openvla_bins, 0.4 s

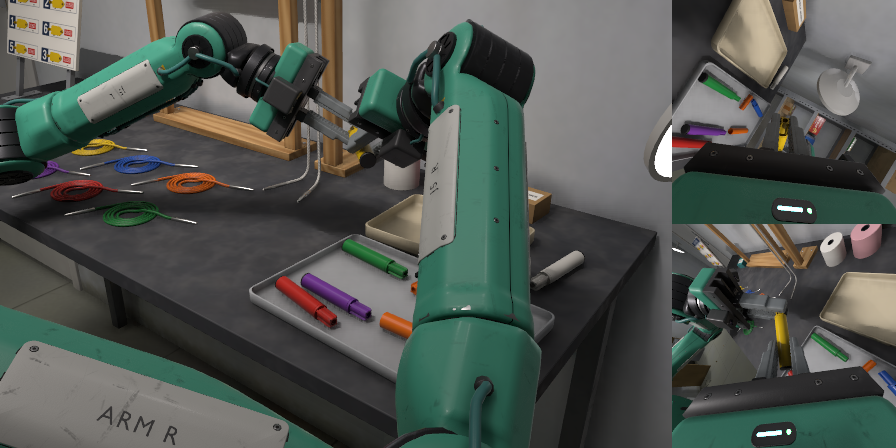R 35 -87 743, -42 19 89, 86 39 32, 18. L 24 -114 807, 85 52 0, 49 -80 -35, 13. Camera 435, -1 -89 -45

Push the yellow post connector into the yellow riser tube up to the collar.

129 129 126 128 128 128 0 126 126 128 128 128 128 78
